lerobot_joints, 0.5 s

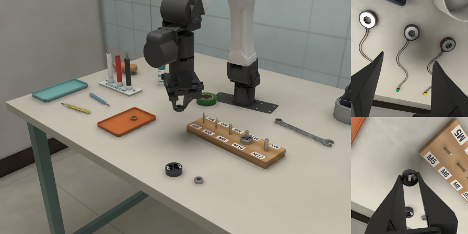R joints -6 8 105 68 90 -48, 329 -362 84, -1 0 -100, -67 74 1, 24. L joints 2 25 75 80 91 1, 397 294 115, -1 3 -100, 2 100 3, 75. Camera 1066 113 491, -75 -49 -45, -54 84 -2
{"right_j1.pos": -6.0, "right_j2.pos": 8.0, "right_j3.pos": 104.6, "right_j4.pos": 68.2, "right_j5.pos": 90.3, "right_j6.pos": -48.1, "right_grip.pos": 32, "left_j1.pos": 1.7, "left_j2.pos": 25.1, "left_j3.pos": 75.2, "left_j4.pos": 80.3, "left_j5.pos": 91.5, "left_j6.pos": 0.6, "left_grip.pos": 100}

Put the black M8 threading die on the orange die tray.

{"right_j1.pos": -23.0, "right_j2.pos": 19.7, "right_j3.pos": 90.9, "right_j4.pos": 69.2, "right_j5.pos": 90.3, "right_j6.pos": -63.1, "right_grip.pos": 26, "left_j1.pos": 1.7, "left_j2.pos": 25.1, "left_j3.pos": 75.2, "left_j4.pos": 80.3, "left_j5.pos": 91.5, "left_j6.pos": 0.6, "left_grip.pos": 100}
